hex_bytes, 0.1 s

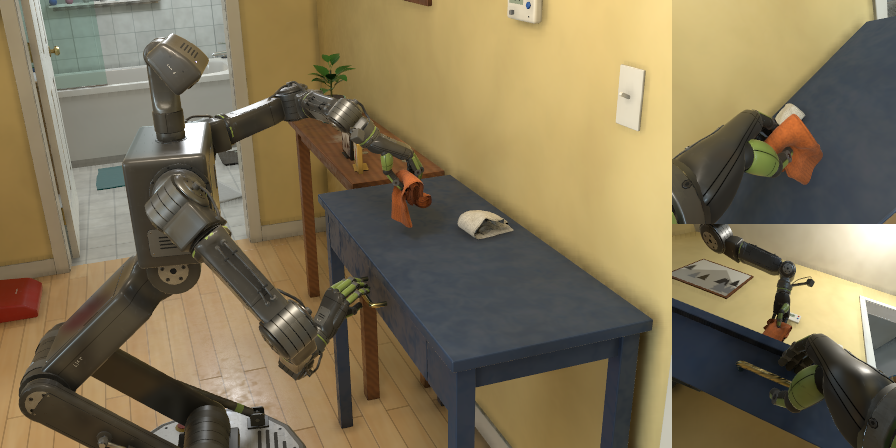R 6 843 1614, 75 10 65, 8 -99 6, 38, tips 15 20 124, 21 73 126, 4 73 125, -13 74 122, -28 76 109. L 127 617 1736, 13 99 0, -99 13 -4, 12, tips 19 -47 120, 20 -75 125, 4 -72 125, -12 -68 122, -27 -70 110. Base. Camera 896, -2 38 93, 100 5 0

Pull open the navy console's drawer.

80780684B800800800AB38008487FF8007B48008017B67FF8017B08007FF7B5800800800800800800800FFF800800800800800800800800800800800800800800800800800800
